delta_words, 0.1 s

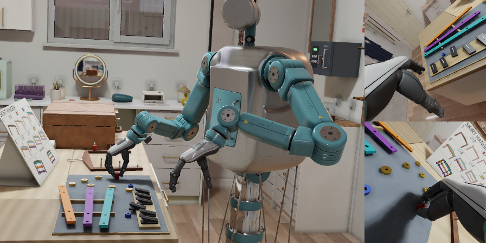R -221 498 1850, 0 100 0, -99 0 -16, 11, tips 15 33 125, 24 58 126, 6 60 126. L 47 404 1409, 0 100 0, 91 0 41, 96, tips 15 12 123, 21 -106 124, 4 -106 125. Base. Camera 530, 1 15 99, 100 -5 0

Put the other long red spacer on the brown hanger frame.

R right 0 close 11t501509498i499495499m500499499 L right 0
